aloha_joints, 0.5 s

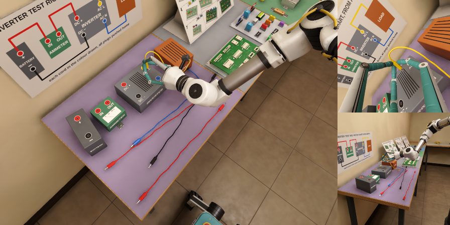R joints 72 55 -124 102 -28 -59 -57, 689 -291 156, 94 -9 -33, -34 -9 -94, 8, tips 0 -8 198, 15 9 199, -5 4 198. Torso joints 463. Base. Camera 267 91 819, 28 -37 -88, -76 -65 3
[1.262, 0.965, -2.158, 1.772, -0.493, -1.035, -1.002, 0.05, 0.000, -0.008, 0.198, 0.015, 0.009, 0.199, -0.005, 0.004, 0.198, 0.463, 0.000, 0.000, 0.000]

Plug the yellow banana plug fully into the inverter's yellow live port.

[1.146, 0.862, -2.111, 1.466, -0.711, -1.004, -0.934, 0.00, 0.001, -0.002, 0.196, -0.001, -0.002, 0.193, 0.003, 0.005, 0.195, 0.463, 0.000, 0.000, 0.000]
